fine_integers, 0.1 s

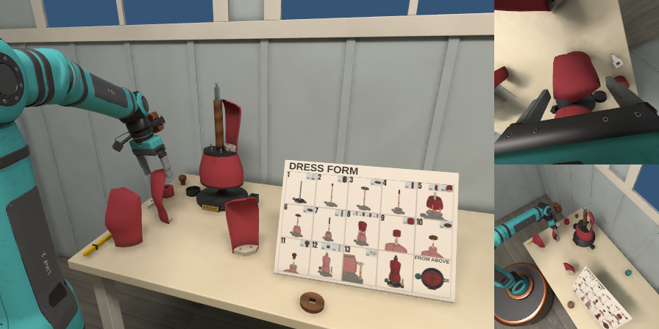R 581 -128 171, 2 -23 -97, 66 74 -16, 105. Base. Camera -418 -327 582, 92 -9 -37, -10 -99 -2
58055,-12825,17052,10615,28296,-3152,10474,0,0,0

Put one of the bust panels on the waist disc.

58043,-12821,17039,10611,28291,-3151,7574,0,-18,0
